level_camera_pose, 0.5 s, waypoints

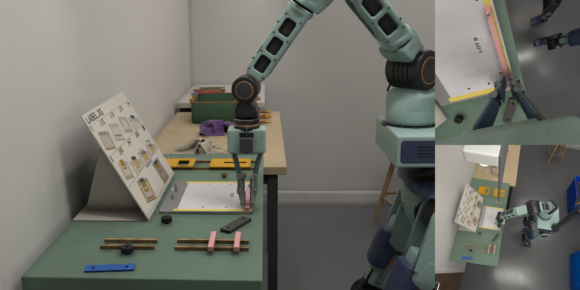R 67 479 1455, 0 100 0, 100 0 -8, 11. Base. Camera 514, 0 23 97, 100 2 0
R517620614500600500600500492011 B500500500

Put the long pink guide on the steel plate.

R517608613500600500600500492000
